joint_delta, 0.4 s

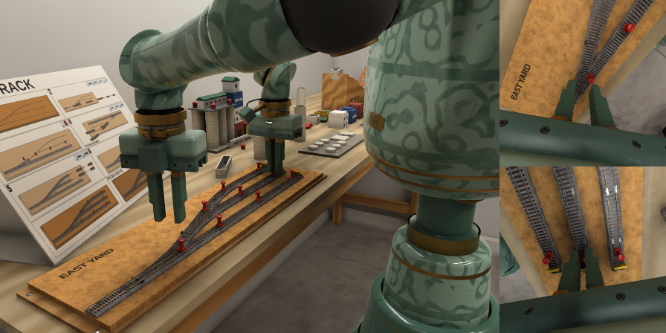R joints 56 53 -94 127 -157 92 0, 286 -207 25, 1 0 -100, 77 -63 1, 9. L joints 75 21 -93 79 -133 93 -78, 495 101 68, 0 0 -100, -94 33 -1, 21. Torso joints 425. Base. Camera 434 662 318, -10 -94 -31, -99 11 -3

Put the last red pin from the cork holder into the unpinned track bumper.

R492498498488500489499491 L508501500504503507499500 B500500500
